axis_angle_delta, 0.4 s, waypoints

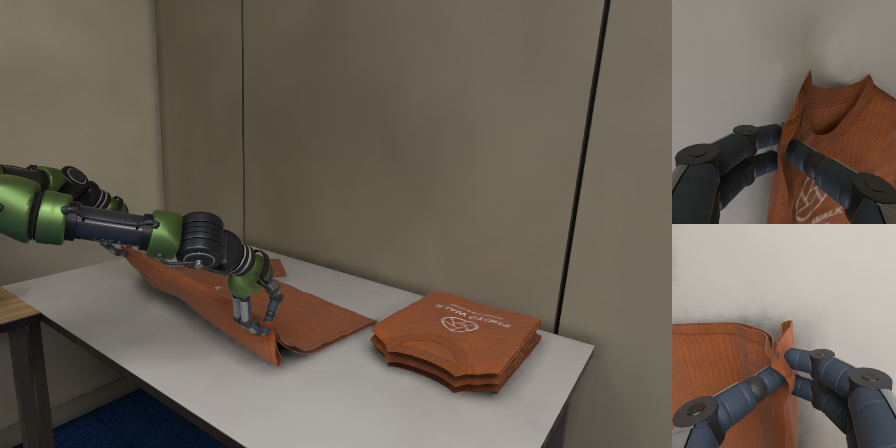R 442 -287 97, 29 3 -96, -95 -9 -30, 0, tips 0 -6 142, 12 9 144, -12 8 144. L 391 334 102, 29 3 -96, 95 9 29, 0, tips 0 8 143, 12 -9 144, -12 -9 144. Base. Camera -35 -1009 510, 65 72 -24, 75 -66 4

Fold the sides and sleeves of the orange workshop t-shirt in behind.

right position: -0.4 -0.1 -0.4; rotation: -0.71 0.70 -0.12 0.3; thumb: 0.0 2.3 -1.5; index: 0.0 -1.8 -0.9; middle: 0.0 -1.8 -0.9
left position: -0.5 0.0 -0.4; rotation: -0.57 0.83 -0.01 2.0; gripper: 0.0; thumb: 0.0 -2.4 -1.5; index: 0.0 2.0 -1.0; middle: 0.0 1.9 -0.9
